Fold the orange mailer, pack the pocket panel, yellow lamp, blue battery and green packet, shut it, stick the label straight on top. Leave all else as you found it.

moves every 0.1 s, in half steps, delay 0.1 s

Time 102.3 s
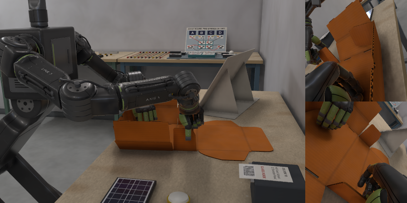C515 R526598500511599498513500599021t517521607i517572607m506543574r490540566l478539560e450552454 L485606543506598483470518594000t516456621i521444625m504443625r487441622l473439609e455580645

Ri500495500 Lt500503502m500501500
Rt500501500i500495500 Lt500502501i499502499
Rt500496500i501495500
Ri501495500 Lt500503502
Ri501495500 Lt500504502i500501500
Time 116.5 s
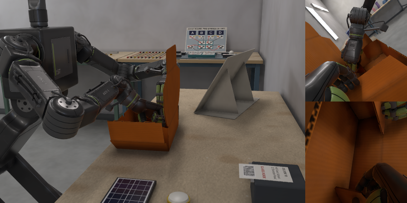C515 R501600515539578451573506568000t517536607i520549608m506546562r490543556l478541551e440562449 L505588567492591460517541590045t516484624i521423626m504424625r487423622l472422610e459569653

L498506486530500495500
L496508486534500495500
L496510488535500492500t499495500
L496512488537500492500
L498512490538498494500t499494500m500499501e531472477
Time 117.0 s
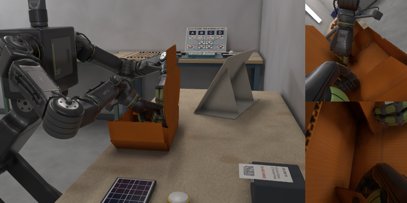C515 R501600515539578451573506568000t517536606i520549608m506546562r490543556l478541551e440562449 L504590566498599487519513597045t514484624i521423626m504424625r487423622l472422610e465564649

L499510492534500495500
L499508494527500494500t500495500
hold
L498502498504500499500
hold
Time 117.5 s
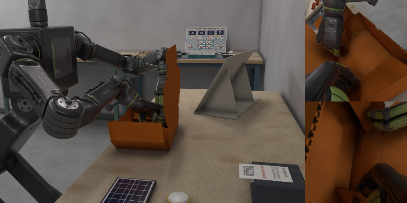C515 R501600515539578451573506568000t517536606i520549608m506546562r490543556l478541551e440562450 L504592565502599510518490598044t514483625i521423626m504423626r487423622l472422610e472559644

hold
L499506496510500498500t501496499
L499512494520500497500
L497514494522500496500
L497512496518500497500
L498508498510500498500
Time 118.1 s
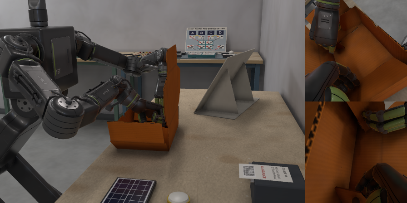C515 R501600515539578451573506568000t517536606i520549608m506546562r490543556l478541551e440562450 L504594565504598521518479596045t515483624i521423626m504423626r487423622l472422610e474558640

L498506498504500499500t501495500
L498504500
Lt501494500
L500504502t501497500i500507500r500506500l500504500
L501506506498500502500i500505500l500505500
